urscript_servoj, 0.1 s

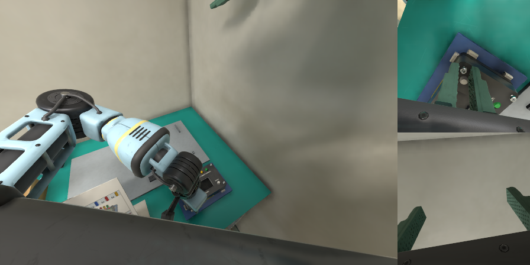R joints 161 2 -137 66 -27 19 -95, 632 54 1461, 76 56 -33, -17 -33 -93, 110. L joints 102 23 -109 131 -104 76 -103, 268 63 930, -1 -1 -100, 54 84 -1, 15. Torso joints 492. Base. Camera 127 11 1417, 69 9 -71, 14 -99 0
servoj([2.8120, 0.0320, -2.3881, 1.1550, -0.4652, 0.3364, -1.6646]) # right
rq_move(0) # right
servoj([1.7837, 0.3993, -1.8937, 2.2846, -1.8074, 1.3237, -1.7902]) # left
rq_move(221) # left
set_torso([0.492])
set_base([0.000, 0.000, 0.0000])

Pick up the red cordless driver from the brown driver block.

servoj([1.8243, 0.4284, -1.8531, 2.3073, -1.7449, 1.3446, -1.7897]) # left
set_base([0.000, 0.000, 0.0002])
